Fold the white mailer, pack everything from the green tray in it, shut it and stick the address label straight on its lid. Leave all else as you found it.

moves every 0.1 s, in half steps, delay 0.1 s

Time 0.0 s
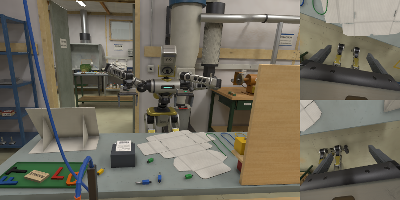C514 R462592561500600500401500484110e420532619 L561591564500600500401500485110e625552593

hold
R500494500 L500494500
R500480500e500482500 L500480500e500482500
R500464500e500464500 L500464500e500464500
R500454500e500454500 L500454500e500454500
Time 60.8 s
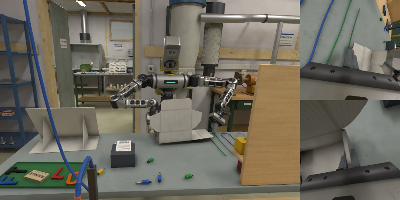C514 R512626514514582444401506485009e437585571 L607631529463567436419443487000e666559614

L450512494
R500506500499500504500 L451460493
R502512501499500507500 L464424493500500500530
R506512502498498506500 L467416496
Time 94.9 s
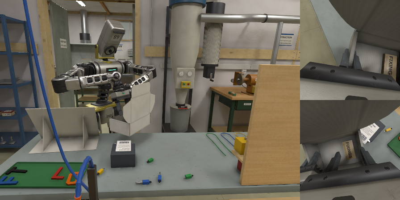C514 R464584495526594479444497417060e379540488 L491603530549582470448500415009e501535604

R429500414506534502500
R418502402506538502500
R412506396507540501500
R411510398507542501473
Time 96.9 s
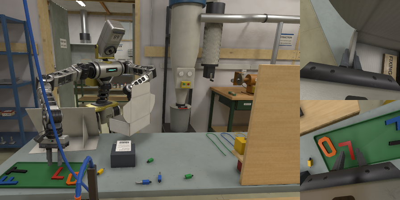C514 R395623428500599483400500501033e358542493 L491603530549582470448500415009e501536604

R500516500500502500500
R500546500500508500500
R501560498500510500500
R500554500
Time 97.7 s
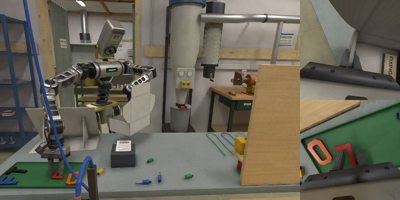C514 R395635428499599483400500506033e363548492 L491603530549582470448500415009e501536604

R500500500500500500467
R500500500
hold
hold
hold
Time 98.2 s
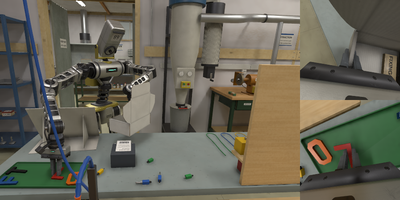C514 R395635428499599483400500506013e363548492 L491603530549582470448500415009e501536604

hold
R500454500
R500406500
R500386503500498500500
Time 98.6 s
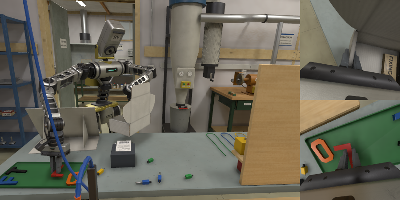C514 R395629427499598483400500506013e361546492 L491603530549582470448500415009e501536604

R508390506500496500500
R526396519500490500500
R546404536502482501500
R568422555502474501500
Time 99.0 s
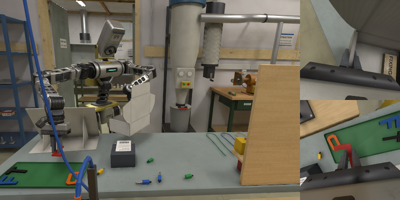C514 R401603432500598482400500498013e353536494 L491603530549582470448500415009e501536604

R586438568500466500500
R596450576500462500500
R597456580500460500500
R598460583503460500500e533500486
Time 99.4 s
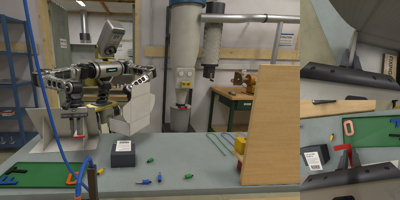C514 R417592446504598482403499475013e353535494 L491603530549582470448500415009e501536604

R596464584503460500500
R596472587500460500500
R597484590500458500500
R597490593501458498500
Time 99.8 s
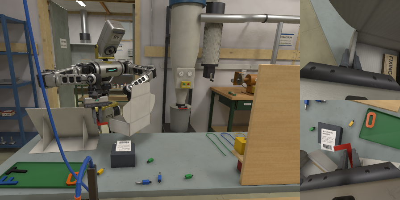C514 R441585467509598485417499444013e365537490 L491603530549582470448500415009e501536604

R594496596501456498500
R592500596500456500500e576512491
R587504592500460500500e580508495
R568508571500470500500e564510499
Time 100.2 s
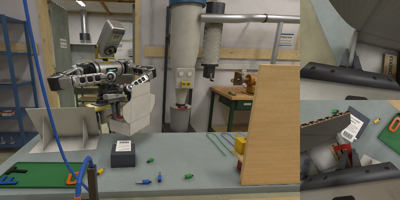C514 R461584487514598489439499421013e382540488 L491603530549582470448500415009e501535604

R543514545500478500500e541506501
R522522524501488498500e521510503
R511534512501494498500e506514502
R506566505
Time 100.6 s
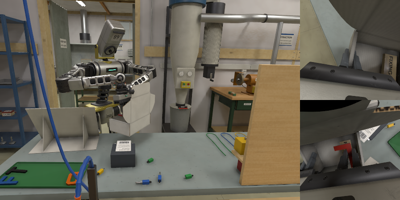C514 R467588494515598491448500415013e388541488 L491603530549582470448500415009e501536604

R502590501
R500580500
R500552500500500500514
R500524500500500500511
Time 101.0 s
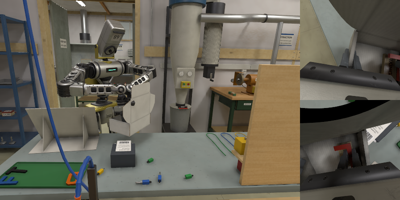C514 R467605494515598491448500414013e388548490 L491603530549582470448500415009e501535604

hold
hold
hold
hold
R500454500
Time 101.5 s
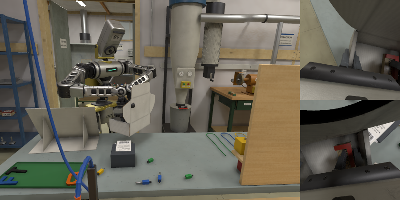C514 R467606494515598491448500414024e388548490 L491603530549582470448500415009e501535604

R500412500
R498404499
R493422496500502500500
R489446488500504500500
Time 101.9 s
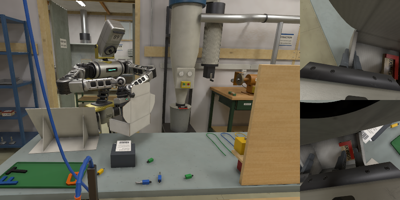C514 R467590494515598491448500414024e388544489 L491603530549582470448500415009e501535604

R481468479500506500500
R461486459497512500500e463482497
R442494438496518499500
R425500421497522497500
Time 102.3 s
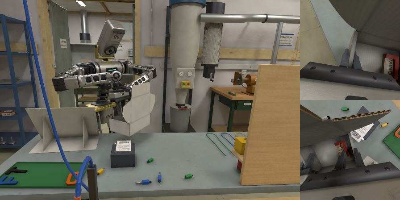C514 R461584487515598488442499418024e383540488 L491603530549582470448500415009e501536604

R415502412497526497500
R409504410497528497500
R406504413495528496504
R401510419494528498500
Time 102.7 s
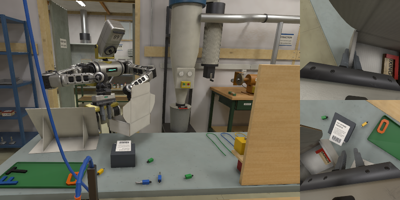C514 R440584466514597483426499433028e362536491 L491603530549582470448500415009e501536604

R399516425494526498500
R395520432494526498500
R390522438496526499500
R388526444496526499500
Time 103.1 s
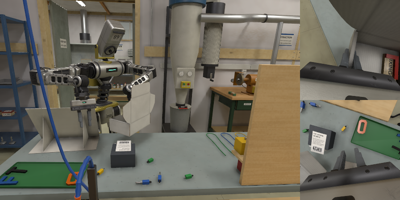C514 R417588451512596476414498449028e347532497 L491603530549582470448500415009e501536604

R386528445497526497500
R387526448495526496500
R387526448494526498500e464482527
R388528447496524499500e473490522
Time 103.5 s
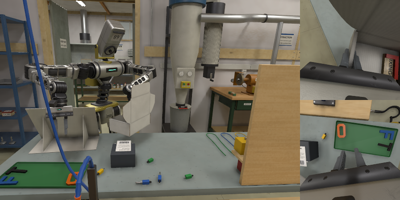C514 R396593441509596472407499465028e339528502 L491603530549582470448500415009e501536604

R388528447496524499500e480494517
R388530447494526498500
R389536448495524496500
R400552451497520497500
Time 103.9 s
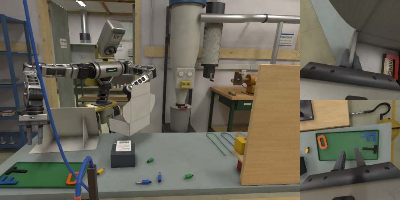C514 R368601427505594467401500485028e334526506 L491603530549582470448500415009e501536604

R414572456497514500500
R433592461499508502500
R448598469
R473564482
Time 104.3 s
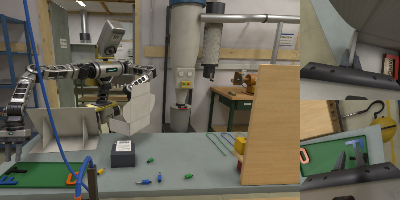C514 R353619419503594466400500492028e342533500 L491603530549582470448500415009e501536604

R492524494
hold
hold
hold
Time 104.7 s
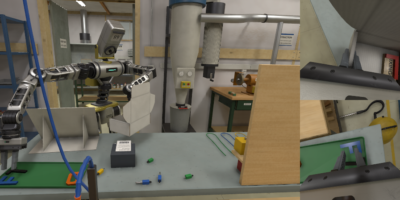C514 R351622418502594466400499492028e344534499 L491603530549582470448500415009e501536604

hold
hold
R502500501
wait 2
R502530501498498499500
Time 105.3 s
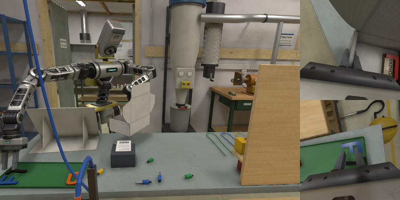C514 R352622418502594466400500492028e344534499 L491603530549582470448500415009e501536604

R503558503498496499500
R503562503
R500546500
R500524500
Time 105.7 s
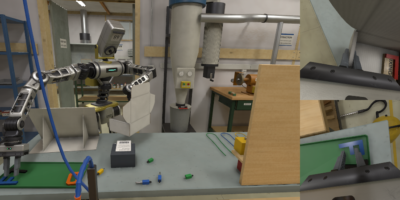C514 R352631418504594466401500490028e348539497 L491603530549582470448500415009e501536604

R500508500
hold
R500500500500500500472
hold
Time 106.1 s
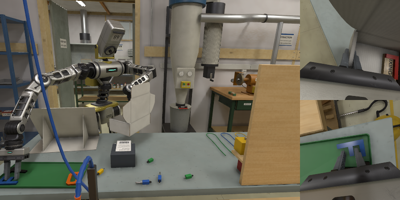C514 R352635418504594465401500490028e350541496 L491603530549582470448500415009e501536604

hold
hold
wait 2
R500456500
R500412500
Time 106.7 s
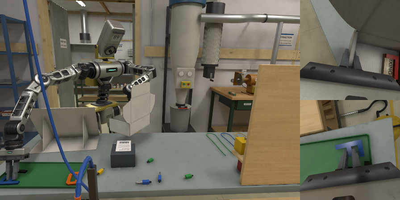C514 R352634418504594466401500490013e348539497 L491603530549582470448500415009e501536604

R499390502500500500500
R507394504500496500500
R527402512500488500500
R549412523500478500500
